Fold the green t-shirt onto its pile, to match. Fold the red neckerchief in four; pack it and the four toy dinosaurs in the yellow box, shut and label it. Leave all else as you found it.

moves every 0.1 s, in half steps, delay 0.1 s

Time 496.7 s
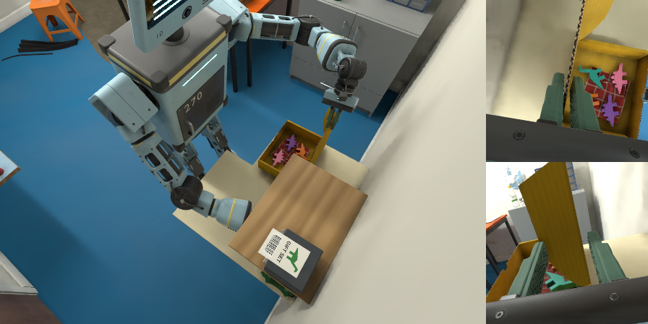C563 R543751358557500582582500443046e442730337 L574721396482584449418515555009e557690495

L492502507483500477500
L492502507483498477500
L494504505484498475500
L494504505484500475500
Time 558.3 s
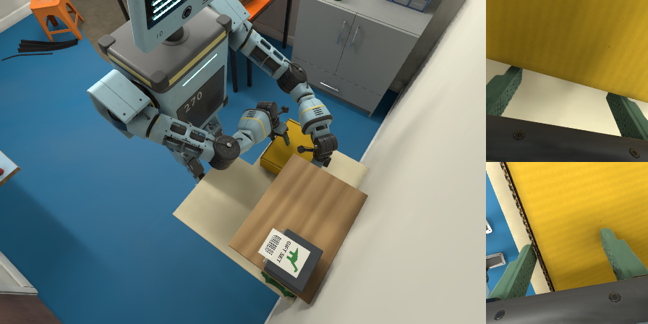C563 R534781417533593487577465447073e475707364 L570786385500600500550500586096e542715455

R490492503500500500497
R481480505500500500492
R471470505
R468466503
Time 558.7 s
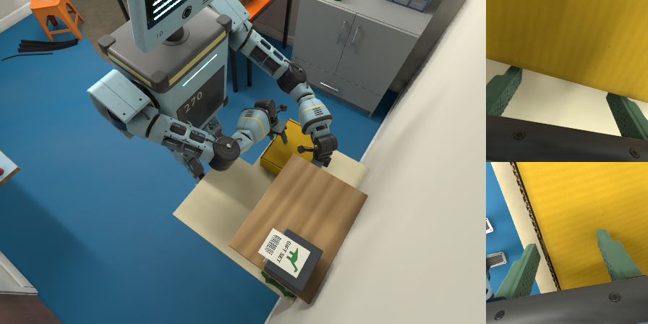C563 R529776418533593487577465447065e475706361 L570786385500600500550500586096e542715455

R474466495508504493500
R485468483518508486496
R490470474525508484500
R490472470528508481500
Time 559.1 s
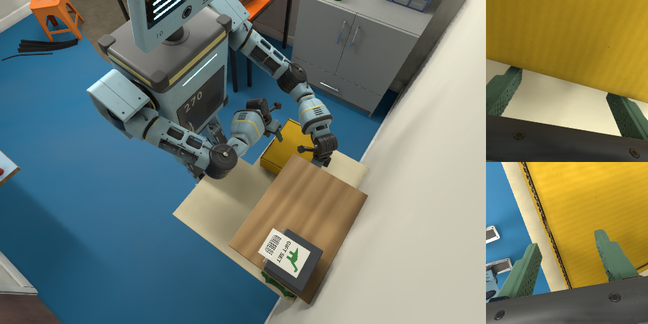C563 R526770415541591496572465440061e471705350 L570786385500600500550500586096e542715455

R490474464528510481500
R489476461528510481497
R489476456528508481507
R490476451529508479500
